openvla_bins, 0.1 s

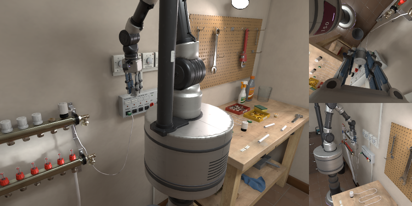R -102 -69 1020, 4 90 44, -89 -17 43, 33. Camera 689, 2 -93 -36

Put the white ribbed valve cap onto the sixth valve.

112 128 116 129 136 129 59
